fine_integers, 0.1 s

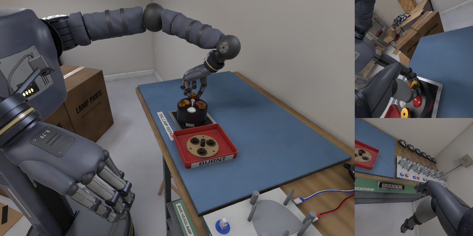R 430 -262 208, 0 0 -100, 100 0 0, 96, tips 15 -12 123, 21 106 124, 4 106 125, -13 107 122, -28 104 102. L 540 261 105, 0 0 -100, 98 -20 0, 17, tips 16 -31 125, 24 -62 125, 6 -63 126, -10 -43 56, -22 -42 51. Base. Camera 595 -430 497, -14 79 -59, 98 18 1
43039,-26172,20786,22206,22218,-10,9600,1495,-1204,12306,2111,10566,12424,395,10633,12532,-1254,10669,12162,-2814,10436,10223,53987,26099,10471,24296,19831,-12,1730,1610,-3058,12459,2444,-6243,12526,628,-6335,12578,-1021,-4272,5580,-2187,-4169,5096,0,0,0

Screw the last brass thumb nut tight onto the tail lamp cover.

43037,-26195,20780,22207,22216,-7,9600,1492,-1200,12307,2112,10562,12425,393,10631,12533,-1256,10666,12164,-2815,10434,10224,54007,26117,10505,21933,22426,-1,2128,1607,-2808,12455,2439,-6496,12530,622,-6596,12579,-1034,-4298,5544,-2147,-4166,5098,-10,0,-1
